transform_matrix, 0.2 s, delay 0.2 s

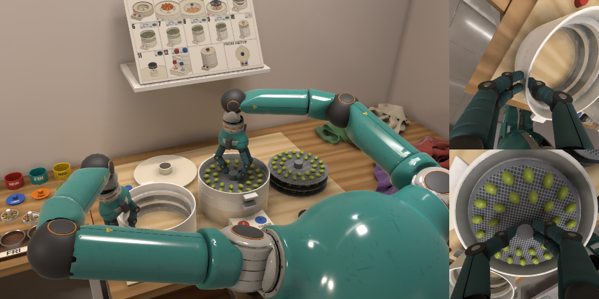R 529 46 136, -1 -2 -100, -70 -71 2, 27, tips 0 -23 145, 12 21 146, -12 23 147. L 427 393 105, 16 -23 -96, 52 -81 28, 1, tips 0 10 146, 12 -8 148, -12 -8 147. Base. Camera -452 499 874, 78 -34 -52, -39 -92 1
right matrix: 0.711 -0.703 -0.009 0.529 -0.703 -0.711 -0.017 0.046 0.005 0.018 -1.000 0.136; gripper: 0.027; thumb: 0.000 -0.023 0.145; index: 0.012 0.021 0.146; middle: -0.012 0.023 0.147
left matrix: 0.842 0.516 0.156 0.427 0.539 -0.809 -0.234 0.393 0.006 0.282 -0.960 0.105; gripper: 0.001; thumb: 0.000 0.010 0.146; index: 0.012 -0.008 0.148; middle: -0.012 -0.008 0.147
base: 0.000 0.000 0.000

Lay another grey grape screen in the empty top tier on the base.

right matrix: 0.710 -0.705 -0.006 0.538 -0.705 -0.709 -0.015 -0.003 0.007 0.015 -1.000 0.168; gripper: 0.033; thumb: 0.000 -0.025 0.146; index: 0.012 0.024 0.146; middle: -0.012 0.025 0.147
left matrix: 0.842 0.516 0.157 0.427 0.539 -0.809 -0.234 0.393 0.006 0.282 -0.959 0.113; gripper: 0.000; thumb: 0.000 -0.023 0.123; index: 0.012 0.019 0.132; middle: -0.012 0.017 0.132
